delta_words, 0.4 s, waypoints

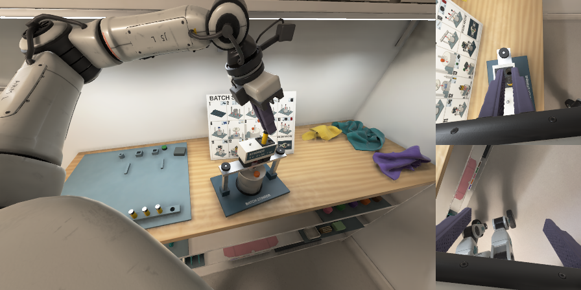R 393 229 6, 0 100 0, 53 0 -85, 128. L 141 221 342, 48 86 17, 35 -2 -94, 13. Base. Head 33 40. Camera 1358, 0 64 77, 100 0 0

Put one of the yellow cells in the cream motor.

L left 1 down 7 close 13 B500500500
